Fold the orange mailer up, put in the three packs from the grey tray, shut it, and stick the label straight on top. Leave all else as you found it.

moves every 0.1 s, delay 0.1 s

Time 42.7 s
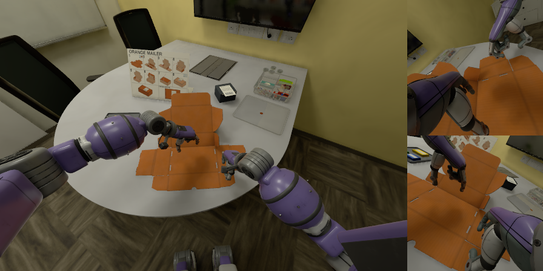C553 R519640308487599489491510599027t516518607i516576607m506543574r490540566e581603237 L482636342499600499409499458051t516498625i515408626m506456574r490460566e414570279 E494552

R462505474517493492500 L488508535500512501500
R465506476517492494500 L491516533500509501500
R470507482516490497500 L495520526
R474509488515487501500 L498518518
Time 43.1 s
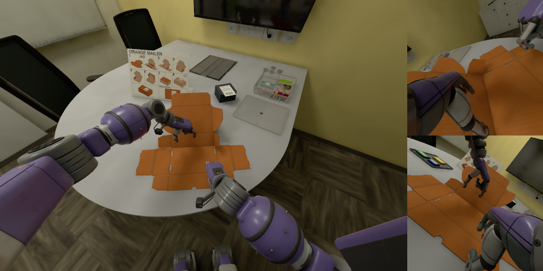C553 R506642300496599509482490598027t516517607i516576607m506543574r490540566e574606229 L478640354498600499405498470052t515498625i515408626m506456574r490460566e424570285 E494552

R477509493514485503500 L498513512501500501500
R479509495513485504500 L498510509
R483508497511487504500 L499509507
R490505498
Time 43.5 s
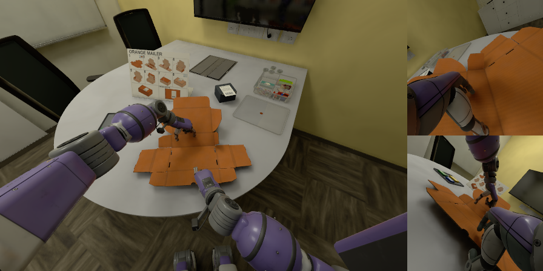C553 R495645298488595528462469587027t516517607i516576607m506543574r490540566e576605224 L478646359498600499404498471052t515498625i515408626m506456574r490460566e438571289 E494552

R498502500502497501500
R500500500
hold
hold
hold
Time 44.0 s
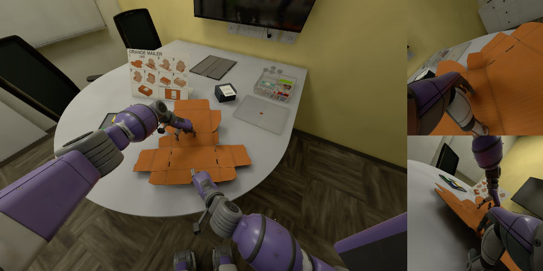C553 R495646298486594530460467586027t516517607i516576607m506543574r490540566e577604225 L478646359497600499404497471052t515498625i515408626m506456574r490460566e438571289 E494552

hold
L500500501
hold
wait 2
R499514501502500501500e498501497 L500498499
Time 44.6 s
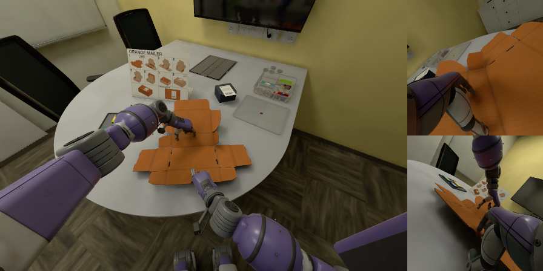C553 R495646298486594530460467586027t516517607i516576607m506543574r490540566e577604225 L478646359497600499404497471052t515498625i515408626m506456574r490460566e439571290 E494552

R498525503505500502500e494502494 L500496497
R498522508504500502500
R498509514 L499499499i500501500
R499501519
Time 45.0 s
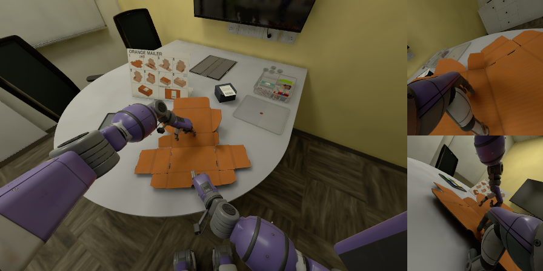C553 R494653301484593534461462584027t516517607i516576607m506543574r490540566e574605225 L478645359497600500404497471052t515498625i515408626m506456574r490460566e436571289 E494552

R499500518 L500499498
R500500511 L501493487e476499493
R500500504 L501488473e458498485
L502494462e455501480
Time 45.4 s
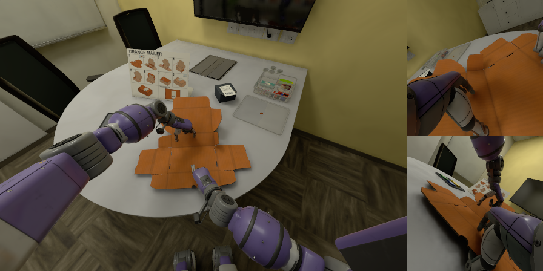C553 R494653306484593534461463584028t516517607i516576607m506543574r490540566e574606228 L478642354497600500404497471051t515498625i515409626m506456574r490460566e427571286 E494552

L503505456
R500500500 L503517460
L502523469
L502523482
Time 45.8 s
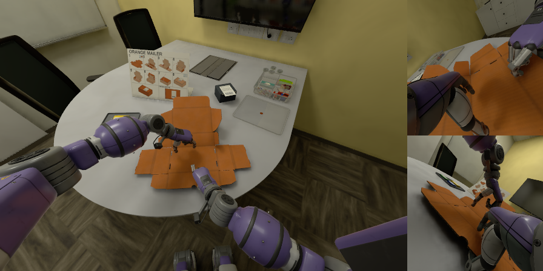C553 R494653306484593534461463584028t516517607i516576607m506543574r490540566e574606229 L479648338497600500405497470051t515499625i515409626m506456574r490460566e416574278 E494552

L501517493
R501495503499505500500 L501513499
R502489507498512499500 L500515499
R502484511496516499500 L499515499i499498500
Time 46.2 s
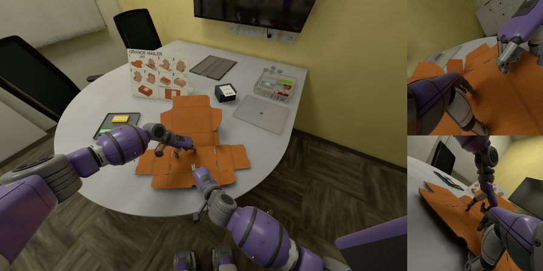C553 R494652307486593534464463586029t516516607i516576607m506543574r490540566e573606228 L479651337499600500404499470050t515499625i515411626m506456574r490460566e416576277 E494552

R502483513494516498500
R502484516493515498500t500502498 Lt499499499i499496499
R502486517492515498500t500503498e478505516 Li500495499
R502487518490515499500e481504525
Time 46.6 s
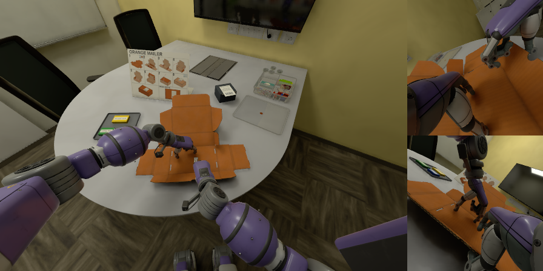C552 R496647312496596527486473595029t517516607i516576607m506543574r490540566e561609229 L479652337500600500404500470051t515499624i515410625m506456574r490460566e417577277 E494552

R502489519489514499500t499503498e483502531 Lt500499500i500495500
R502493519488513499500e484500533
R501495520488512499500e486498537
R500498523486509500500e488496541 Li500495500
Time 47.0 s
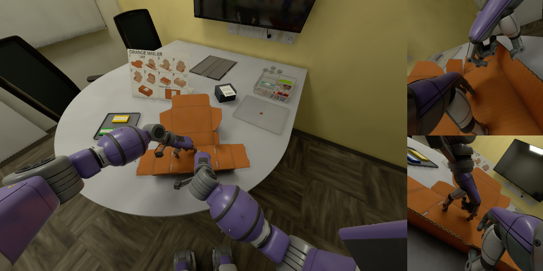C552 R497644318500599512504488599027t516518607i516576607m506543574r490540566e556609242 L479652337500600501405500470050t515498624i514409625m506456574r490460566e417577277 E494552

R500501527484505501500e491493545 Lt499500501
R499503527486502501500e495491542 Li501495500
R499505523490500501500e500490535
R499507518493500500500e503490529
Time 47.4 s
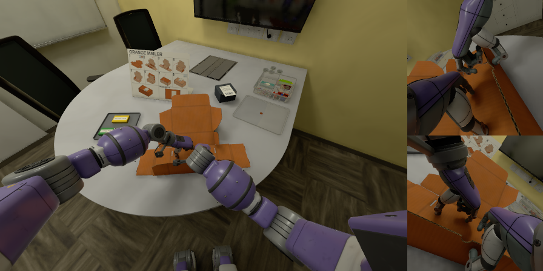C553 R497646326499600493508507599027t515518606i516576607m506543574r490540566e554606258 L479652337500600501405500470050t515497625i514409625m506456574r490460566e417577277 E494552

R500508517495500500500t501501498e500492522 Li501494500
R500510517496500500500e497494516
R500510515497500501500
R501498498503500500500 Lt499502500i501495500
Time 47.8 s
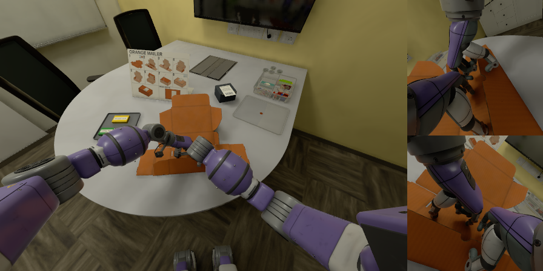C552 R496649330499599488508512599027t516518606i516576607m506543574r490540566e553604264 L479652337500600501405500470050t515497625i514409626m506456574r490460566e417577277 E494552

R502484479512500499500t501501499 Lt500498500i501503500m500500499r500500499
R502482465515496499500 Lt500493500i501508500m500500497r500500497
R501488458514492500500t501499499 Lt500489500i501511500
R504492464510487500500t500498500 Lt500490500i501508501m500500497r500500497
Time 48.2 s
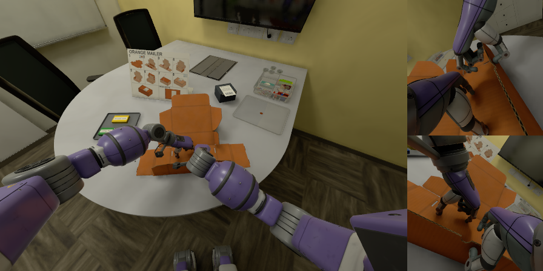C553 R497643319500600505503495600026t517519606i516576607m506543574r490540566e560607253 L480652337500600501405500470049t515497625i514410625m506456572r490460563e417577277 E494552

R507491474506484500500 Lt500493500i501505501m500500497r500500497
R512487486503482500500 Lt500497500i501503501m500500497
R516484495500481500500t500499500 Lt500499500i501502500m500500497r500499498
R519482499499481500500 Lt500501500i501501500m500500499
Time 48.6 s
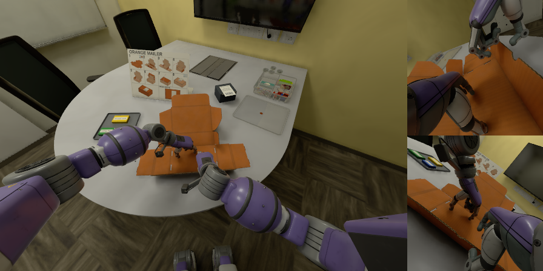C553 R500639312498599511482489598027t517518606i516576607m506543574r490540566e571605249 L480652337500600501405500470047t515495624i514410625m506456568r490460561e417577277 E494552

R519481500499481500500 Lm500500501r500500501
R513487501500487500500 Lt500501500i501500500m500500502r500500502
R506494501500494500500 Lm500500503r500500502
Lt500502500i501499501r500500502
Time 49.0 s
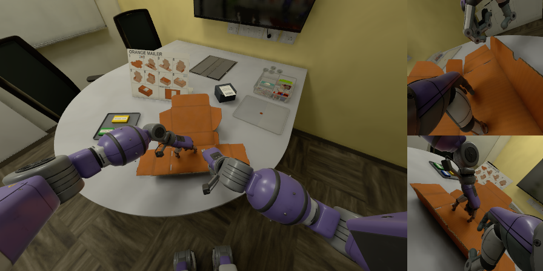C553 R506632311496599510461489592027t517518606i516576607m506543574r490540566e585598252 L480652337499600501405500470047t515495624i514410625m506456569r490459561e417577277 E494552

R499500501 L497512497m500500502
Lr500501502
Lm500500501
R500501502 Lm500500501
R500501503 Lr500500501
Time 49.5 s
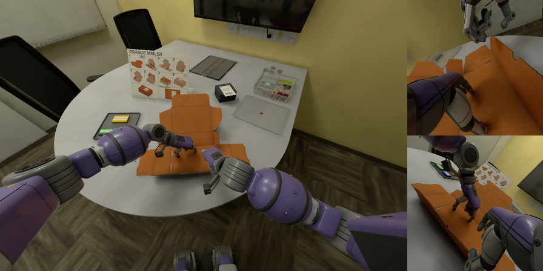C553 R506632311496599510461490592027t517518606i516576607m506543574r490540566e586598253 L480652337500600501405500470047t515495624i514410626m506456572r490460564e417577277 E494552

Lm500500501
Li501499500
hold
hold
R517505493499496500500
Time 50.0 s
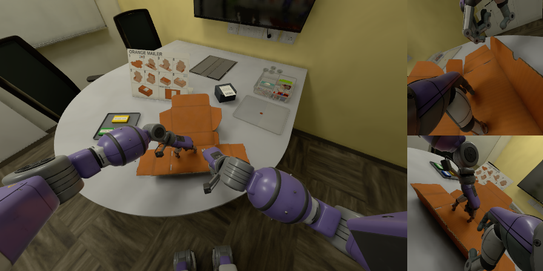C553 R506632312496599510461490592027t517518606i516576607m506543574r490540566e586598253 L480652337500600501405500470047t515495624i514410625m506456573r490460565e417577277 E494552

R534509485498493499500
R546512480497492499500
R545512479497491499500
R544512480497491499500
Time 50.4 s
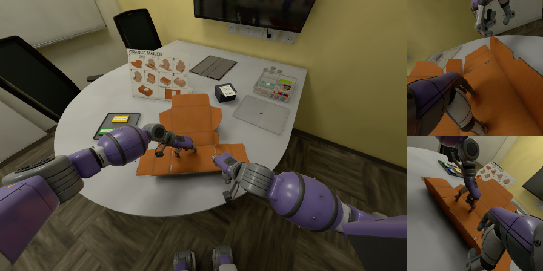C553 R522636304496600506451493587027t517518606i516576607m506543574r490540566e603586246 L479652337500600501405500470047t515495624i514410625m506456573r490460565e417577277 E494552

R543513481497491498500
R537517485498492499500
R531524489498492499500
R519534497499492499500
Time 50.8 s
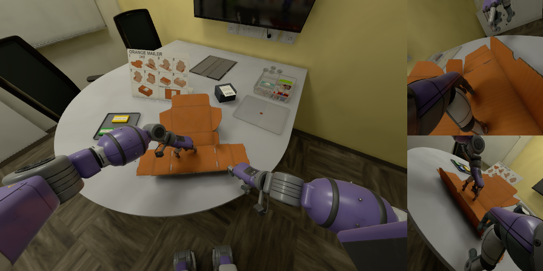C553 R536642298497600504442495581027t517518606i516576607m506543574r490540566e614574243 L480652337500600501405500470047t515495624i514410625m506456573r490460565e417577277 E494552

R509540507499492500500
R502525520500491500500
R501504530500488500500
R500493534502485500500
